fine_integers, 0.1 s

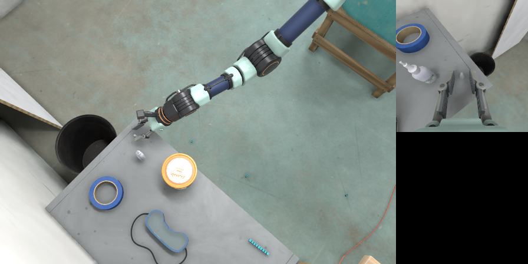R 699 -243 42, 65 -41 -64, -53 -85 0, 32. Base. Camera 840 165 1230, -23 -20 -95, -66 75 0
69934,-24302,4202,25463,-7295,11938,3197,0,0,0

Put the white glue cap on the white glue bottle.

70822,-24851,3002,25462,-7296,11948,3200,11,-2,0
